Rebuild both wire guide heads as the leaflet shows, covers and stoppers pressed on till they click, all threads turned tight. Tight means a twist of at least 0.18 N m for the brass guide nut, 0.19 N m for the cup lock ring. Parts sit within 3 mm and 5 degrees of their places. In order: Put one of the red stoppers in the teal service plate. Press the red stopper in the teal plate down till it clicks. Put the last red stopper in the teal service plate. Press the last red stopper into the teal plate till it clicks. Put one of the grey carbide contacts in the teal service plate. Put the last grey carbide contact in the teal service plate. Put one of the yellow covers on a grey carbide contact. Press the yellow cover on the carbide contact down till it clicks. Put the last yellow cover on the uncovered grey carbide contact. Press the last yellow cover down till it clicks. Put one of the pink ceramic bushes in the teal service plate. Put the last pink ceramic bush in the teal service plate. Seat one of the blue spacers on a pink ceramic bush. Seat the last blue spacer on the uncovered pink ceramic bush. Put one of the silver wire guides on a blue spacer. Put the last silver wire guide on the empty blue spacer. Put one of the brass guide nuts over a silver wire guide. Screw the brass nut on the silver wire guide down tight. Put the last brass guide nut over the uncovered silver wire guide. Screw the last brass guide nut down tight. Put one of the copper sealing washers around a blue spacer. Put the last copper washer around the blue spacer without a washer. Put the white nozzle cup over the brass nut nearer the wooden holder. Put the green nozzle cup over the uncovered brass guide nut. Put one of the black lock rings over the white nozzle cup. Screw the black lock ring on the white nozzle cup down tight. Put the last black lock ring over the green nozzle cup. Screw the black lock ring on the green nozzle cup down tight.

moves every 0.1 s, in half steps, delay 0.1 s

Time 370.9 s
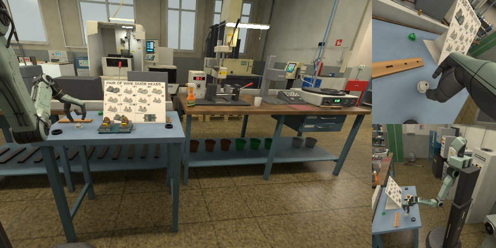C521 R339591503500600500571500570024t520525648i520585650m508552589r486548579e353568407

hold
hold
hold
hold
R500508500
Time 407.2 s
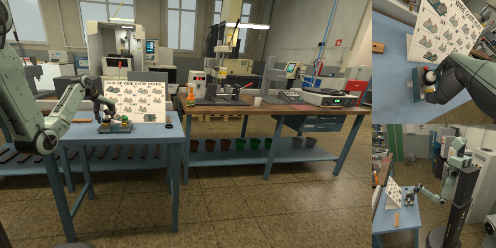C521 R386587494500600500546500589042t519516649i518602650m508553590r487548580e369573392

R470500460i501494500
R450502477
R440502502i502496500
R437500528
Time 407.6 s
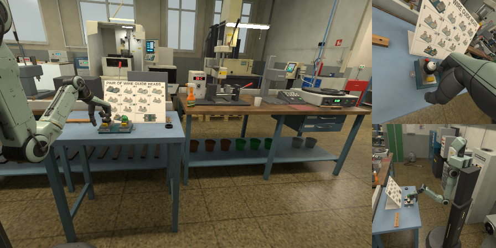C521 R382587485500600500547500588038t519516649i518594650m508553590r487548580e368574383

R455500549
R479500558i500505501
R509502553i500507501
R535502544i499508501
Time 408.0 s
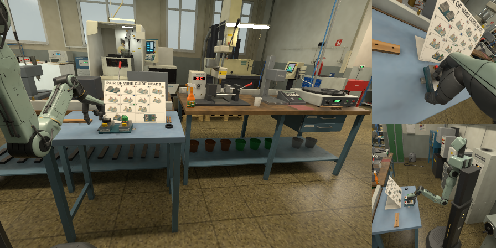C521 R372587493501600500546500589036t519516649i520590650m508553590r487548580e366573390

R553500524
R562498501i498506499
R558500476
R545500455i498497499
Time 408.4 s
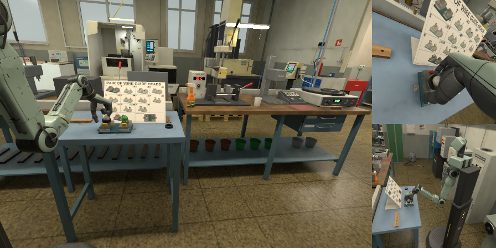C521 R381587499500600500546500589041t519516649i520601650m508553590r487548580e368572396

R520500445i499495500
R492500446i499494500
R467500459i500494500
R450500477i501495500
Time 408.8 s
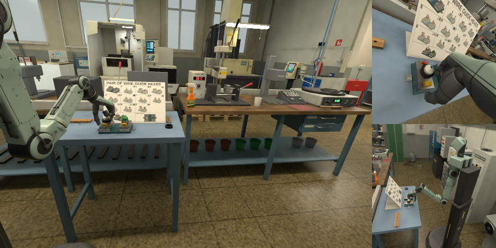C521 R386587488500600500546500589041t519516649i518599650m508553590r487548580e368574386

R442502501i501496500
R441504527
R457504548i501502501
R479502558i501504501
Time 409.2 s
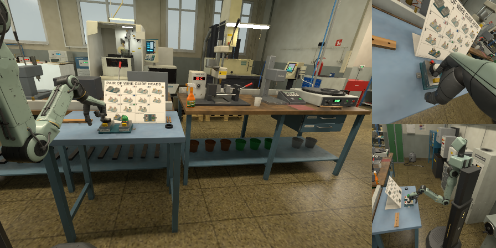C521 R376587486500600501547499588037t519516649i519591649m508553590r487548580e367574385

R509502553i500507501
R533502545i499508501
R553500524i498508500
R565500502i498509500
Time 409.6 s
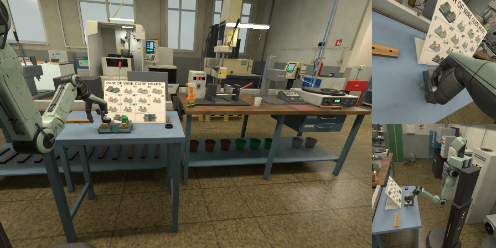C521 R374587498500600500546500589036t519516649i521591650m508553590r487548580e367572395

R561502474
R545500455i498498500
R518500446i499496500
R492500446i499495500
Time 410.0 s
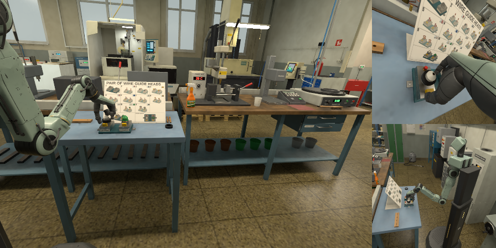C521 R387587495500600500546500589042t519516649i519602650m508553590r487548580e369573392

R468500461i500495499
R451500479i501495499
R440502502i501494500
R436504521i501495500
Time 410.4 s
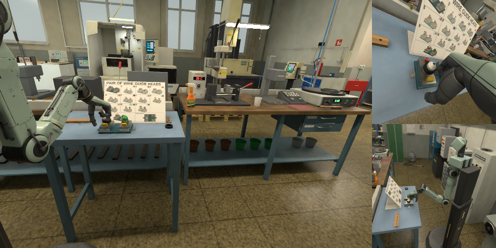C521 R382587485501600500548499588040t519516649i518598649m508553590r487548580e368574383

R450504517498496501500i501501501
R470502505
R486500523i500502500
R494498555i500502500
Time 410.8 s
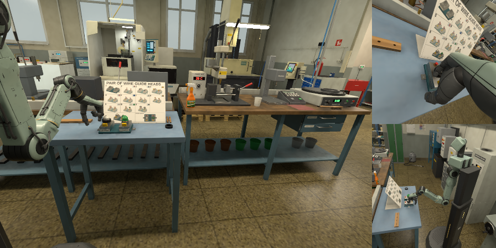C521 R371587488501600500546500589038t519516649i520593650m508553590r487548580e367574385

R514500571
R538500566
R563500534
R573498504
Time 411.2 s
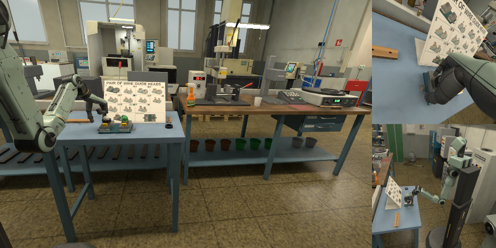C521 R374587501500600499546501589039t519516649i519595650m508553590r487548580e367572397

R548498494
hold
R500502500
hold
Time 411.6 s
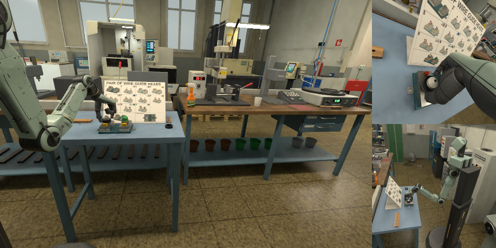C521 R384587501499600500546500589039t519516649i520595650m508553590r487548580e369572398

hold
hold
hold
R498504501t500502500i500498500
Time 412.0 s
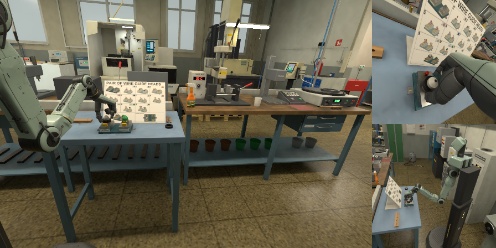C521 R384587501500600500546500589039t519516649i520595650m508553590r487548580e369572397

R498510501t500504500i500497500
R500508500t501513499i501487499m500500497r500501498
Rt500502500i500498500m499500500r500501500
Rt500502500i500498500r500500501
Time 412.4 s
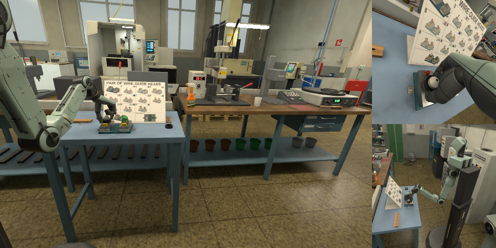C521 R384589501500600500546500589031t519521648i520590650m508553589r487548579e369572397

Rt501508499i501491499m500499500r500499500
Rt502521496i503479496m500500496r500500496
Rt502530493i504470492m500500496r500500496
Rm500500496r500500496
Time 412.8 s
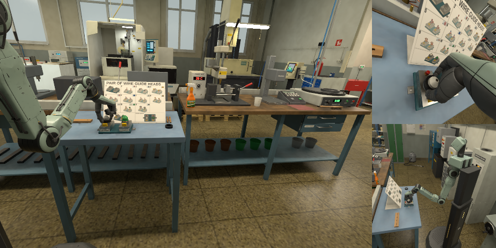C521 R384589501500600500546500589027t520524648i520588650m508552588r487548578e369572397

Rt502530492i504470491m500500496r500500497
Rr500500497
Rm500500496r500500497
R500500500500506500500m500500496r500501497
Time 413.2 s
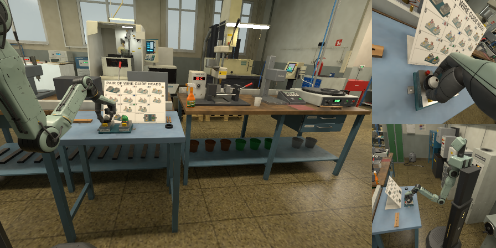C521 R384589501500600500546500589026t520524648i520587650m508553582r487549573e369572397

R500500500500532500500
R500500500500560500500t503530492m500500497r500501497
R502500499499572498500
R502500496499576498500t510530493m500501498r500501498
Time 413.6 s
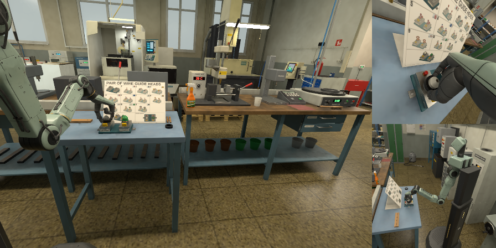C521 R384589502500600500571500571026t514525648i521587650m508553578r487550569e367571399

R502500496500576500500
R501498497500572500500t516530493m500501499r500502499
R495498503500544500500
Rt519529493i503473492
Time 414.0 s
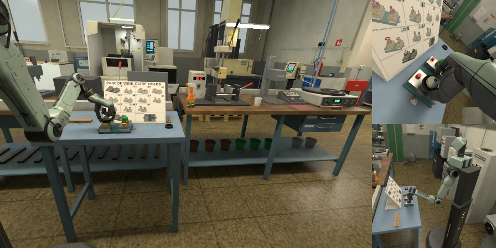C521 R385589500500600501597500526023t509527647i520584649m508554576r487551568e364568409

R494498513498502501500t511527493i504473492
R494498513
hold
R493498511t510520496i503479495
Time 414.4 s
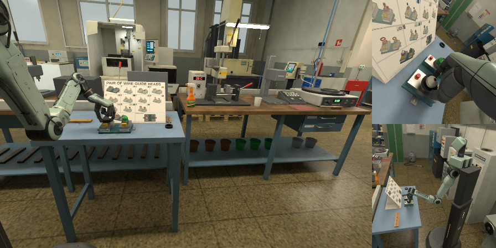C521 R385589500500600499597500523022t508528647i520584649m508554576r487552568e364568411

R495498510t504506500i501493499
Rt501499500i501500500
Rt501499500i501500500
Rt502499500
Ri500499500
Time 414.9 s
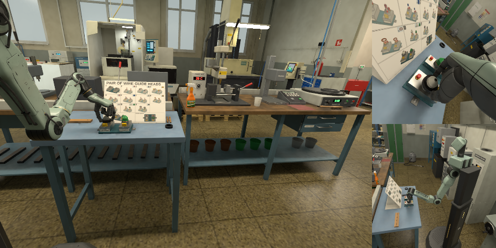C521 R385589500501600500597500522025t507526647i520587650m508554576r487552568e364567412

Rt502498500i500500499
Rt506493501i500505500m500499504r500498503
Rt510490501i500509500m500498508r500499506
Rt510492501i500509500m500498509r500499506
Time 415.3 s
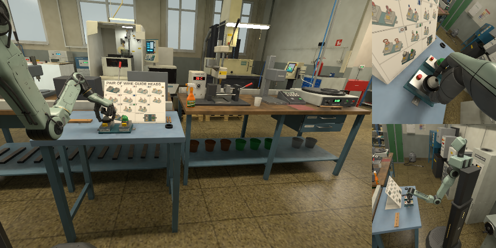C521 R384589501500600500597500523030t509522647i520590649m508553577r487551568e364567412

Rt506497501i500504500m500500508r500499507
Ri500499500m500501505r500499506
Rt501501500m500501504r500498505
Rt501501500
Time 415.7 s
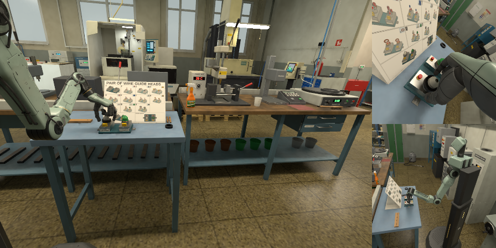C521 R384589501500600500597500523040t518515649i520598650m508552587r487549577e364567412

hold
hold
R500490500
R500478500
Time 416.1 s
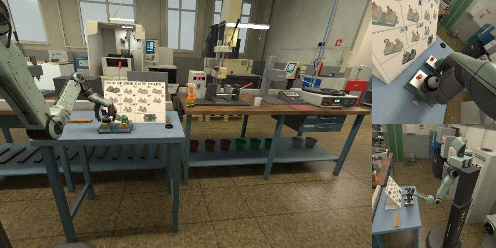C521 R384588501500600500597500523039t519516649i520596650m508553589r487548580e364567412

R500466500
R500462500500498500500
R500470500500494500500
R500478500500488500500
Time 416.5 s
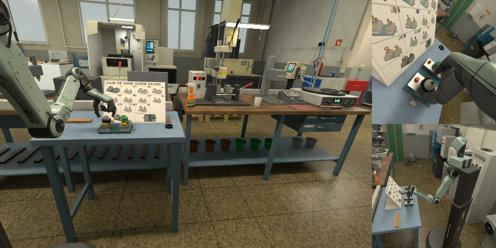C521 R384581501500600500597500524039t519516649i520596650m508553589r487548580e363566415

R500482500500482500500
R503482501500480500500
R515486502500486500500
R529492505500492500500
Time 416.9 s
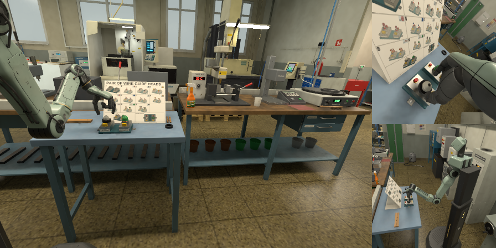C521 R384578501500600500594500535039t519516649i520596650m508553589r487548580e364567414

R552496512500494500500
R573498516500494500500
R590498519500494500500
R600498520500492500500
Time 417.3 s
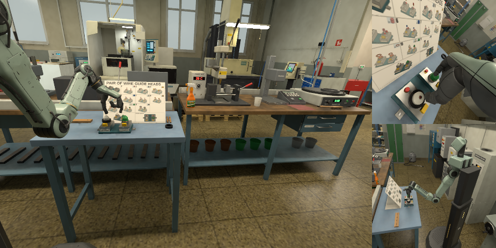C521 R398576504500600499591501541039t519516649i520596650m508553589r487548580e368566415

R602498519502492499500
R602498519502494499500
R600500520502494499500
R600508520501494497500
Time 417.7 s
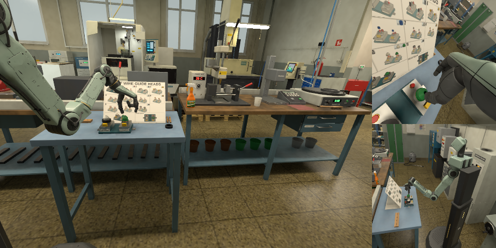C521 R420576509499600499589501546039t519516649i520596650m508553589r487548580e377564419

R600518520501494497500
R598526521502494499500
R597530520502494499500
R597530520503492498500
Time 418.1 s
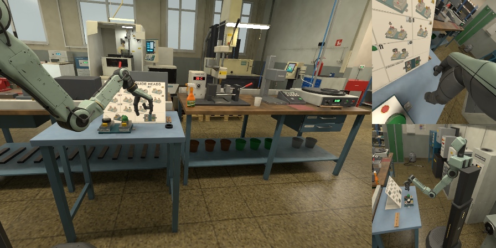C521 R440580513499600499587501550039t519516649i520596650m508553589r487548580e387560423

R595530521503492498500
R595530521502494499500
R594532519502494499500
R590532519503494498500
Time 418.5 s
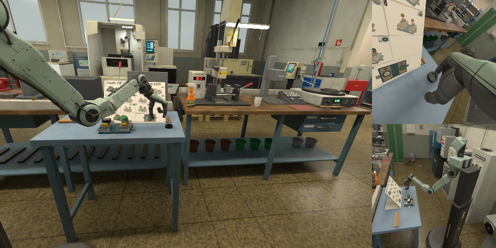C521 R461586517499600499584501555039t519516649i520596650m508553589r487548580e397555427

R573532516503496498500
R554534511
R528532506501498497500
R508524502
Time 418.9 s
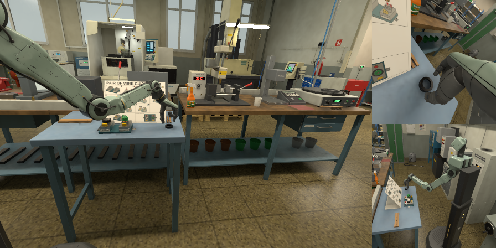C521 R479594521499600499582501558039t519516649i519596650m508553589r487548580e407549431

R498514501502500499500
hold
hold
hold
R500500500
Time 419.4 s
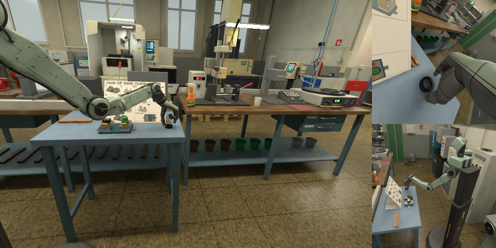C521 R479597521500600500581500558039t519516649i520596650m508553589r487548580e407549430

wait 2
R499510503
R498520504t500501500i500498500
R496524505
R496522505t500506500i500494500m500500498r500500498
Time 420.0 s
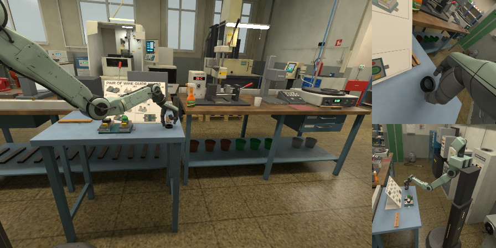C521 R479599521500600500581500558039t519516649i520596650m508553589r487548580e407549431

R498512504t500502500i500498500m500500501r500501500
Rt500503500i500497500m500499500
Rt500499500i500501500m500500501r500500501
Rt500501500i500499500
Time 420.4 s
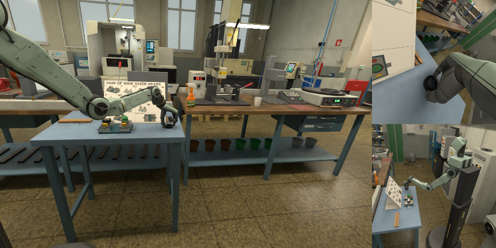C521 R478602522500600500581500558033t519520649i520592650m508552589r487549579e406549431

Rt500504500i500496500
hold
Rt500505500i500496500
Rt500502500i500498500
Rt501506499i501494499m500500497r500500498
Rt501509499i501490499m500500496r500500496
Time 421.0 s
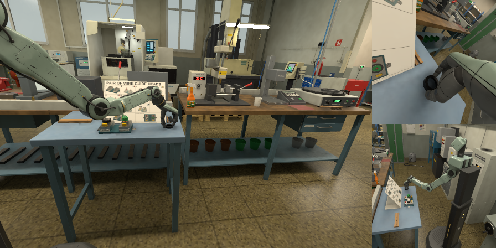C521 R478602522500600500581500558030t519522649i520590650m508552589r487548579e406549431

hold
Rt500510499i501490499m500500496r500500496
Rt500511498i501490498m500500496r500500497
Rm500500496r500500497
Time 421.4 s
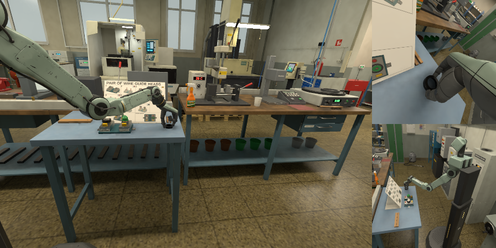C521 R478602522500600500581500558028t520523649i520589650m508552584r487549575e406549431

Rm500500496r500501497
hold
R500498500m500500496r500501497
R500488500
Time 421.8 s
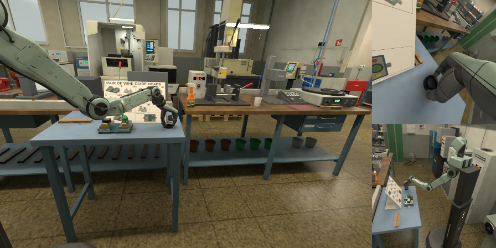C521 R478602522500600500581500558028t519524649i519589650m508552580r487549571e406549431

R499476498i501489499m500501497r500501497
R486456497500496500500
R469442491500494500500
R441444485500488500500r499501499
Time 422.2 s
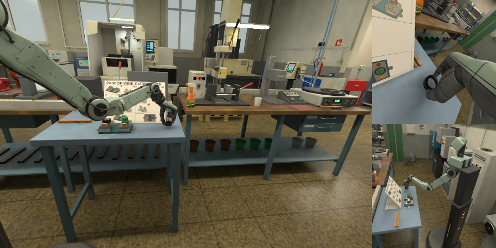C521 R476595522500600500580500560028t519524649i519589650m508553576r487551568e406549430

R414456478498482501500
R400464475498480501500
R400466475498480501500
R398468476498478501500
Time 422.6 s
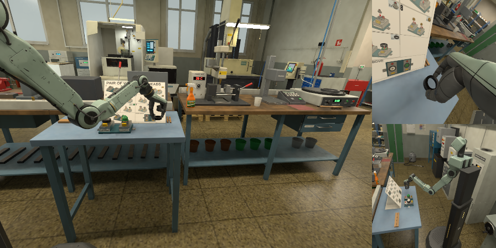C521 R457585517501600501572499569028t519524649i519589650m508553576r486551567e398557424

R397468475498478501500
R399470474499480503500
R397472475498480504500
R397480475497478502500
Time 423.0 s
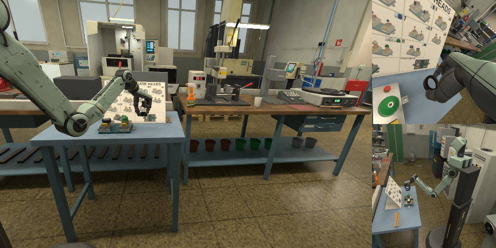C521 R435578511501600501561499579028t519524649i519589650m508553576r486551567e388563417

R400490475498478501500
R412506477499482503500
R431516484498486504500
R459524490497490502500
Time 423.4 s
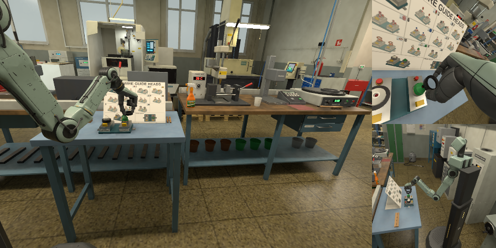C521 R415577506501600501549499587028t519524649i519589650m508553576r486551567e380567410

R483522496
R497514499
R500504500501500502500
Rt499510498i502489498m500501500
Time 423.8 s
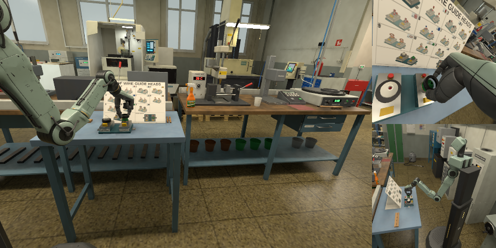C521 R411581505500600500546500589028t519524649i519589650m508553576r486551567e378569407

hold
hold
hold
R500506500
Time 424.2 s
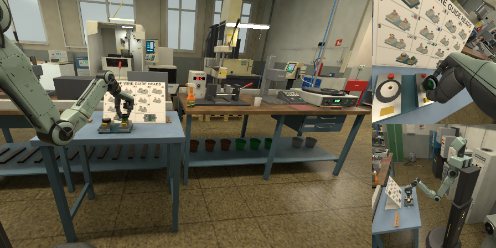C521 R411581505500600500546500589029t518523648i520588650m508554576r486551567e378569407

R498512501
R497518499
R499522498
R500520500
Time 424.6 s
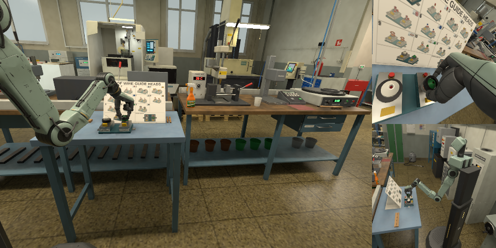C521 R411584505500600500546500589029t518523648i520588650m508554576r486551567e378569406

R500516500500504500500
R500510500500526500500
R500504500500548500500t501510499
R499500498500556500500
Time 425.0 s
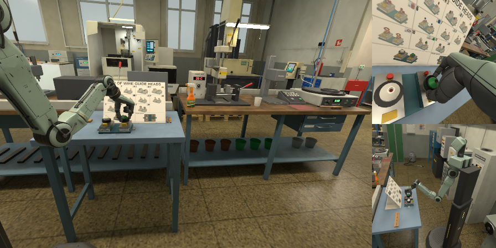C521 R411587505500600500553500585029t518524648i520589650m508554576r486551567e376569405

R499498498499554498500
R499498498499534498500
hold
R499498498500502500500t503510499
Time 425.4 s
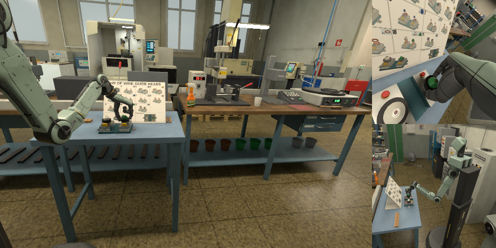C521 R411587505500600500580500560029t518524648i520589650m508554576r486551567e374569408

hold
hold
Rt500505499i500494499
Rt499500500i500499500
Rt499499500i500501500
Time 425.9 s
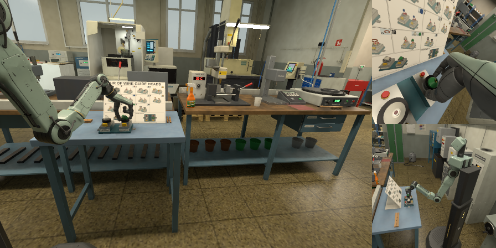C521 R411587505500600500580500560029t519524649i520589650m508554576r486551567e374569408

R500500500
R500500500t500499500
Rt500498500i500501500
Rt500494500i501504500m500500501r500500501
Ri500506500m500499506r500498506
Ri500504500m500500507r501497508
Rt501498500i500501500m500500507r501497508
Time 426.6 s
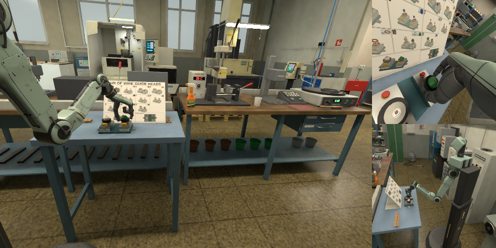C521 R411587505500600500580500560038t519518649i520596650m508554580r486550571e374569408

Ri500499500m500500506r500499506
Rm500499505r500500504
Rm500499504
Rm500499503
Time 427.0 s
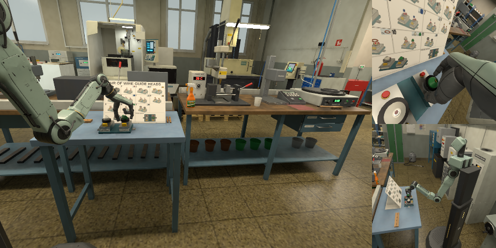C521 R411587505500600500580500560039t520517649i520596650m508553587r486548578e374569408

Rr500500501
R500500500500486500500
R500498500500462500500
R502498499500446500500
R502500499500442500500
